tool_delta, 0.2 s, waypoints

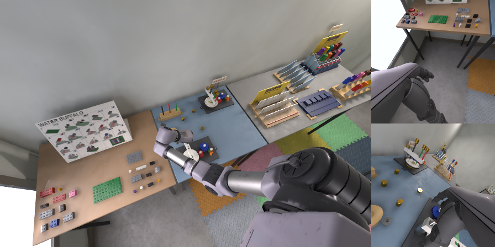R -2 853 380, 3 100 2, 90 -4 43, 61, tips 15 -5 124, 25 99 126, 5 43 75, -11 40 66, -27 37 59. L -107 804 -346, 54 84 2, 78 -49 -38, 96, tips 15 12 123, 26 -105 124, 5 -106 125, -16 -106 122, -40 -102 103. Base. Head -53 60. Camera 975, 0 87 50, 100 0 0

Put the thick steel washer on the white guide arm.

R520498486500500487485t500511497i499490499m500500500r500500499l500500500 L500500500 B500500500
